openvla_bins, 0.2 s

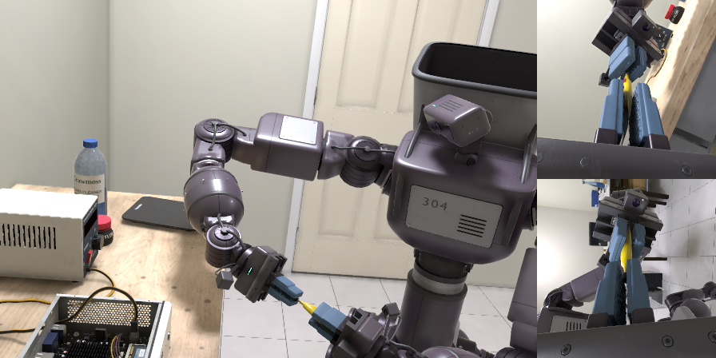R 44 217 953, 78 48 -40, -47 87 12, 6. L 95 248 928, -78 -49 38, -23 80 55, 10. Camera 1516, 10 -94 -34

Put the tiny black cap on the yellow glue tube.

128 128 128 195 169 94 17 128 128 128 128 128 128 27
